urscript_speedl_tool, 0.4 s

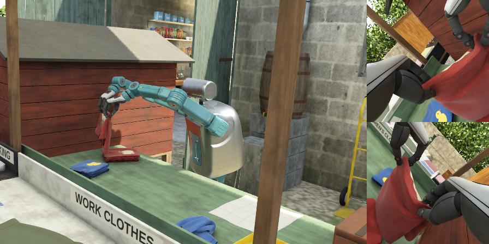R -459 435 2258, -10 98 -14, -53 -17 -83, 2, tips 20 40 123, 23 57 125, 4 57 125. L -406 434 2123, -25 97 -6, 94 26 24, 4, tips 13 -38 123, 20 -56 125, 4 -58 126. Base. Camera 718, 1 20 98, 100 -6 0

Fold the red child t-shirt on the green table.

speedl(in_tool([-0.020, 0.045, 0.031, 0.01, 0.00, 0.02]), a=5) # right
rq_move(255) # right
set_thumb([0.000, 0.000, 0.000]) # right
set_index([0.000, 0.000, 0.000]) # right
set_middle([0.000, 0.000, 0.000]) # right
speedl(in_tool([-0.024, -0.040, 0.036, -0.01, 0.01, 0.02]), a=5) # left
rq_move(255) # left
set_thumb([0.000, 0.000, 0.000]) # left
set_index([0.000, 0.000, 0.000]) # left
set_middle([0.000, 0.000, 0.000]) # left
set_base([0.000, 0.000, 0.000])
